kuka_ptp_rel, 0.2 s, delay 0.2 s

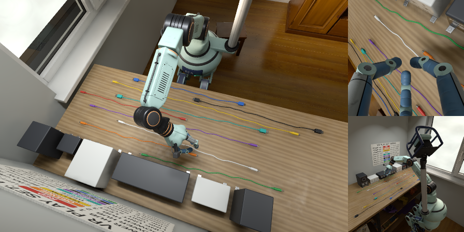R joints 1 34 60 41 78 79, 607 153 912, -1 64 -77, 0 -77 -64, 18, tips 0 -17 147, 15 8 147, -15 8 146. Torso joints 97. Base. Camera 805 182 1649, -38 -18 -91, -31 95 -6

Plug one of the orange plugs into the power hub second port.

PTP_REL {A1 0.07, A2 0.21, A3 -0.30, A4 0.02, A5 0.16, A6 0.03}
GRIP(17.7)
SET_base({forward 5.5, left -14.7, turn_left 0.03})
